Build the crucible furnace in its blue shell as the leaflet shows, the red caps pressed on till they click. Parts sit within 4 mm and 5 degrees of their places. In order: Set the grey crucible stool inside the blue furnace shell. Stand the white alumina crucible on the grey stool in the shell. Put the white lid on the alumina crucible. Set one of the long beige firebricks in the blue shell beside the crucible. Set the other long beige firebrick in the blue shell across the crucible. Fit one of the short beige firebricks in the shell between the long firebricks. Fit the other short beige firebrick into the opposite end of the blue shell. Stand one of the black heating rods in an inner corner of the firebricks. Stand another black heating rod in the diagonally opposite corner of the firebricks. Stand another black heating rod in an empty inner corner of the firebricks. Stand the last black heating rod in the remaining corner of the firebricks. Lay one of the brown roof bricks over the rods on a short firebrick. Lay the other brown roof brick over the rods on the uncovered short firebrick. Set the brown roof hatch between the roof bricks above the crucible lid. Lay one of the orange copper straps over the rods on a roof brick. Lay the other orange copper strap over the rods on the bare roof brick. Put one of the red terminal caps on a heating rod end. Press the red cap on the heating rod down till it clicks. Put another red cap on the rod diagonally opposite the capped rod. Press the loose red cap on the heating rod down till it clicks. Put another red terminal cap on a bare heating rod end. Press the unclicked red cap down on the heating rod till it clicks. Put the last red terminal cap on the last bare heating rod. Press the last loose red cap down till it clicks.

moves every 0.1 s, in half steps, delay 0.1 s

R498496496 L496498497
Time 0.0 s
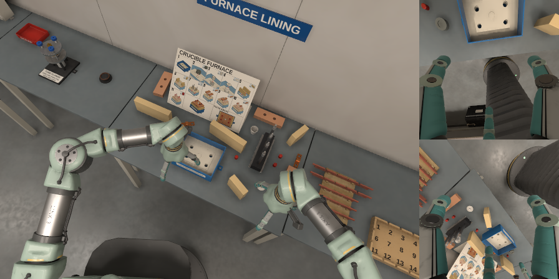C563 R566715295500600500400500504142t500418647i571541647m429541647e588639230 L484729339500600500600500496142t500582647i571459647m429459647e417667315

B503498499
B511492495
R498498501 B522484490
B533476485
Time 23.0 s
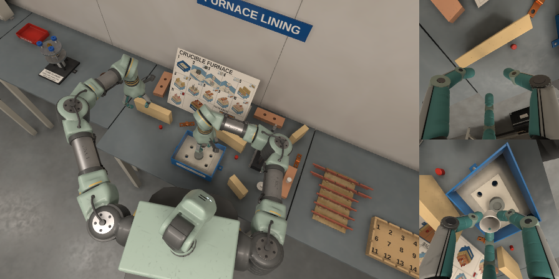C563 R509760370500600500400500497031t500479647i521512646m480513646e575707342 L435752420500600500591500458060t500538646i533481646m467481646e404680357

R480534485
R492520493500494500500i492495497m507494497
hold
hold
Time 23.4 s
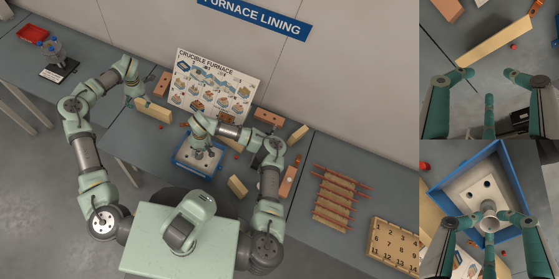C563 R505766368500600500400500492031t500479647i521512646m480513646e571711343 L435752420500600500591500458060t500538646i533481646m467481646e404680357

R501498497
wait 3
Ri492496498
hold
hold
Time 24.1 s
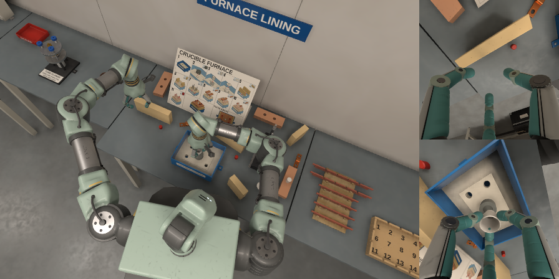C563 R505766368500600500400500491031t500479647i521512646m479512646e571711343 L435752420500600500591500458060t500538646i533481646m467481646e404680357

hold
hold
R504498498
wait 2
R504506498505500502500
R505512497513500505500
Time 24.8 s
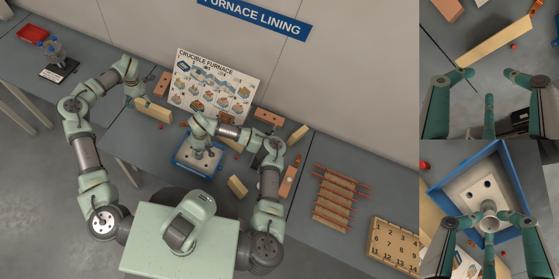C563 R506766368500600500400500491031t500479647i521512647m479512646e571712342 L435752420500600500591500458060t500538646i533481646m467481646e404680357

R506520495519500507500
R508522494521500508500
R506520495517500507500e523516489
R505516496e515504495
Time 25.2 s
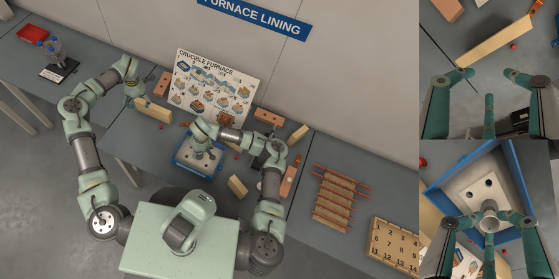C563 R506769368497600508400498491031t500479647i521512647m479512646e574715341 L435752420500600500591500458060t500538646i533481646m467481646e404680357

R504510494
R505506491
R504502489
R506500488499500498500
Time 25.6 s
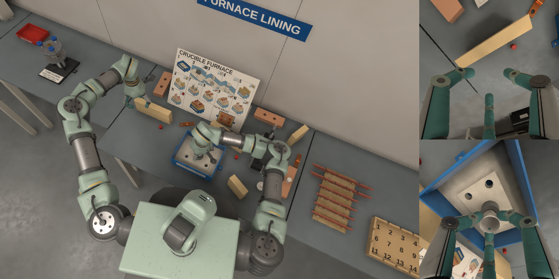C563 R507772368495599512400496491031t500479647i521512647m479512646e577716340 L435752420500600500591500458060t500538646i533481646m467481646e404680357

R504500494492500497500
R502500499486500493500
R498500505481500493500
R497500508481500493500
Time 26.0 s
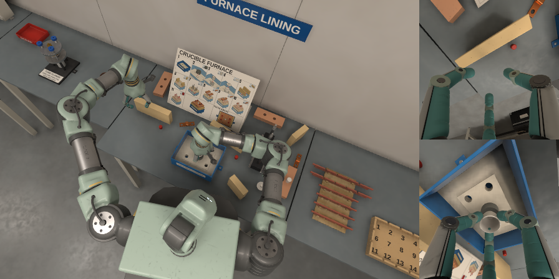C563 R507772367496599509400497491031t500479647i521512647m479512646e576715340 L435752420500600500591500458060t500538646i533481646m467481646e404680357

R497500508484500494500
hold
R499498503495500498500
hold
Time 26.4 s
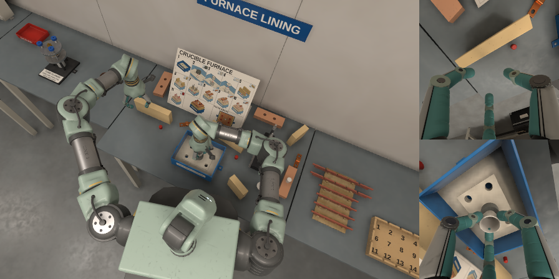C563 R506773368500600500400500491031t500479647i521512647m479512646e572713342 L435752420500600500591500458060t500538646i533481646m467481646e404680357

hold
hold
Rt500505498i494497497m506496498
Rt500502499i498499499m502499499
Rt500499500i501500500m499500500
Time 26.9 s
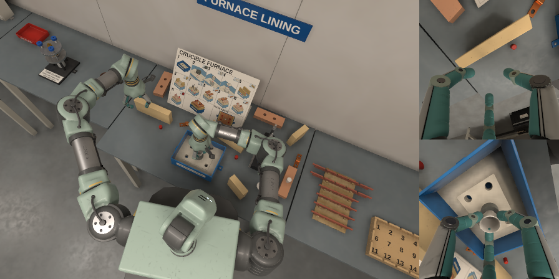C563 R506773369500600499400500491031t500479647i521512647m479512646e571713342 L435752420500600500591500458060t500538646i533481646m467481646e404680357

Rt500498500i502501500m498501500
Rt500497500i503502500m497501500
Rt500496500i504502500m496502500
Rt500491500i506503500m494503500
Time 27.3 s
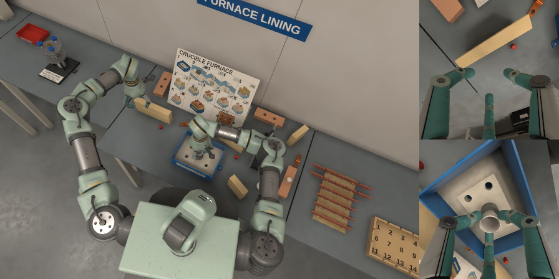C563 R506773369500600499400500491037t500476647i523514646m476514646e571713342 L435752420500600500591500458060t500538646i533481646m467481646e404680357

Ri504502500m496502500
hold
hold
R503494496
R503478496
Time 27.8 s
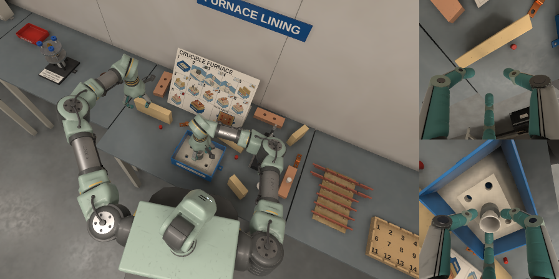C563 R506773369500600499400500491049t500467647i528516647m472516647e571713342 L435752420500600500591500458060t500538646i533481646m467481646e404680357

R506456495
R528438484500502500500
R557432471500504500500
R590444457500508500500
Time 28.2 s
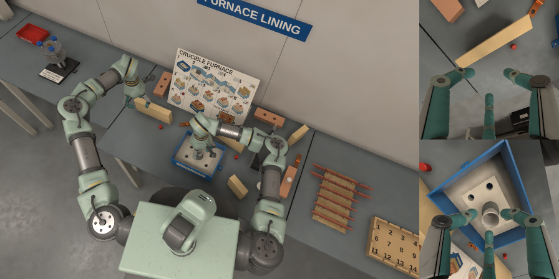C563 R508766368500600499400500492049t500467647i528516647m472516647e573710342 L435752420500600500591500458060t500538646i533481646m467481646e404680357

R612458447500510500500
R625474441500510500500
R630482438500512500500
R630490438500512500500
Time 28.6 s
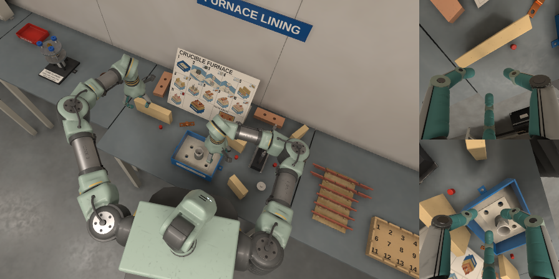C563 R525760360500600500400500497049t500467647i528516647m472516647e589706337 L435752420500600500591500458060t500538646i533481646m467481646e404680357

R630494438500514500500
R630498438500514500500
R630500438499514498500
R628506439499514498500
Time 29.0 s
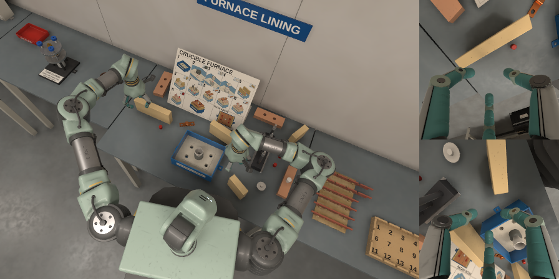C563 R546759350499600500400499504049t500467647i528516647m472516647e608706325 L435752420500600500591500458060t500538646i533481646m467481646e404680357

R628512439499514498500
R625524441500512500500
R621536442500512500500
R604556448500510500500
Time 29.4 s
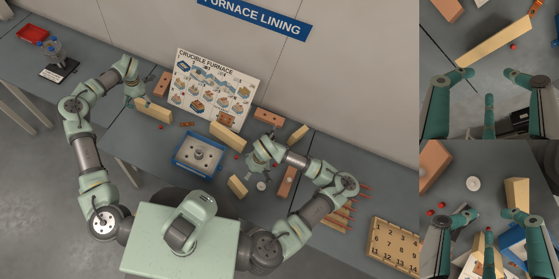C563 R566762341500600500401500512049t500467647i528516647m472516647e625706307 L435752420500600500591500458060t500538646i533481646m467481646e404680357

R584572458500510500500
R555574471
R532564483
R512540492
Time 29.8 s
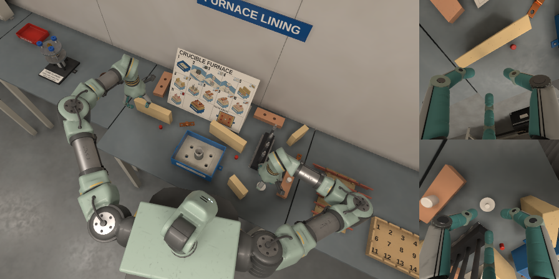C563 R579773335499600500401499517049t500467647i528516647m472516647e633709291 L435752420500600500591500458060t500538646i533481646m467481646e404681357

R503520496502502499500
hold
hold
hold
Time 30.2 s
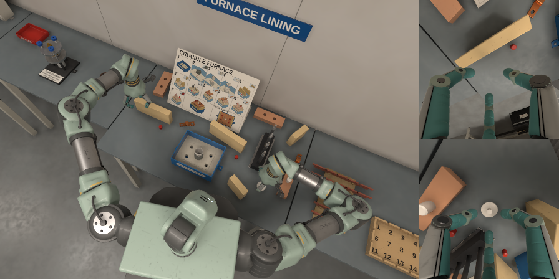C563 R580777334500600500402500517049t500467647i528516647m472516647e634711288 L435752420500600500591500458060t500538646i533481646m467481646e404681357

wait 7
R497498499
hold
hold
hold
R499510498t500505500i496498500m504498500
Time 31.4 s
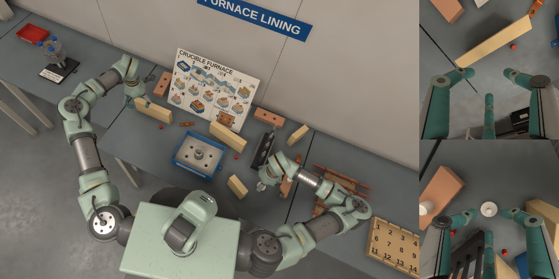C563 R580777334500600501402500517049t500467647i528516647m472516647e633712289 L435752420500600500591500458060t500538646i533481646m467481646e404681357

R499524498499500498500t500512500i490494500m510494500
R497538499t500512500i490494500m510494500
R496544497t500504499i495497499m505497499
R497540499t500503500i498499500m502499500
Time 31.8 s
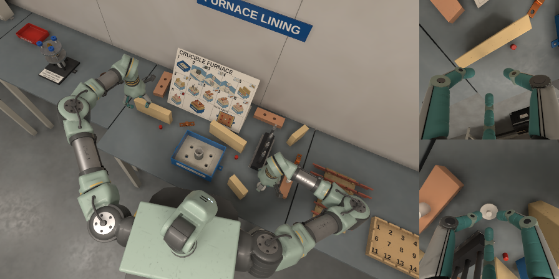C563 R580781335500600500402500518029t500478647i520511647m480511647e633713289 L435752420500600500591500458060t500538646i533481646m467481646e404681357

R498532496t500503499i497498499m503499499
R499518498500500500500t500507498i493496497m507496497
Rt500501500i499499500m501499500
Rt500503499i496498499m504498499
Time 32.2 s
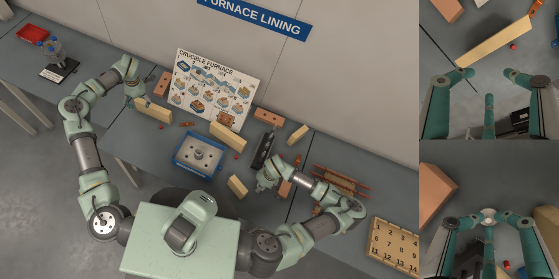C563 R579786334500600500402500517019t500483645i515509645m485509645e632716289 L435752420500600500591500458060t500538646i533481646m467481646e404681357

Rt500499501i501501501m499501501
Rt500498501i502501501m498501501
hold
Rt500504501i498499501m502499501
R501498497
Rt500505500i496498500m504498500
